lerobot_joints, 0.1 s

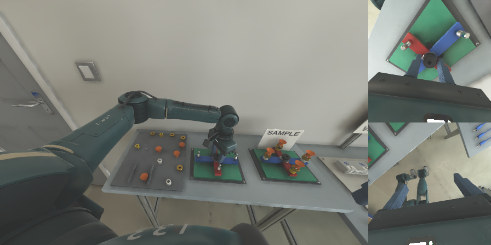R joints 109 70 -83 126 -70 106 -121, 331 -279 258, 0 0 -100, 0 -100 0, 110. L joints 85 20 -95 88 85 -83 -152, 475 47 61, 0 0 -100, 64 77 0, 38. Torso joints 411. Base. Camera 108 36 502, 72 33 -61, 42 -91 0
{"right_j1.pos": 108.6, "right_j2.pos": 70.4, "right_j3.pos": -82.9, "right_j4.pos": 125.8, "right_j5.pos": -70.0, "right_j6.pos": 105.9, "right_j7.pos": -121.3, "right_grip.pos": 100, "left_j1.pos": 84.5, "left_j2.pos": 20.0, "left_j3.pos": -94.6, "left_j4.pos": 87.7, "left_j5.pos": 85.3, "left_j6.pos": -83.4, "left_j7.pos": -151.7, "left_grip.pos": 35, "t1.pos": 410.5, "forward.pos": 0.0, "left.pos": 0.0, "turn_left.pos": 0.0}

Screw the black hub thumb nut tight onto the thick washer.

{"right_j1.pos": 108.4, "right_j2.pos": 70.5, "right_j3.pos": -83.0, "right_j4.pos": 126.0, "right_j5.pos": -70.2, "right_j6.pos": 105.7, "right_j7.pos": -121.3, "right_grip.pos": 100, "left_j1.pos": 84.4, "left_j2.pos": 20.1, "left_j3.pos": -94.7, "left_j4.pos": 87.8, "left_j5.pos": 85.2, "left_j6.pos": -83.1, "left_j7.pos": -121.9, "left_grip.pos": 38, "t1.pos": 412.5, "forward.pos": -0.2, "left.pos": -0.1, "turn_left.pos": 0.0}
